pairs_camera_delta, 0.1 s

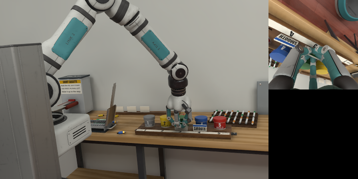R 198 151 1154, 12 90 41, -74 -20 64, 9, tips 0 -13 145, 9 -4 143, 8 8 144, -8 10 145, -14 -3 145. Base. Camera 427, -9 -98 -18

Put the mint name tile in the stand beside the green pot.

position x=+0 y=+2 z=+2 rotation rx=-1.6 ry=+0.3 rz=-1.0 grip=-9 thumb thumb_x=+0 thumb_y=+5 thumb_z=-3 index index_x=-5 index_y=+3 index_z=-3 middle middle_x=-7 middle_y=-5 middle_z=-5 ring ring_x=+7 ring_y=-8 ring_z=-6 little little_x=+11 little_y=+2 little_z=-6 | base forward=+0 left=+0 turn_left=+0.0
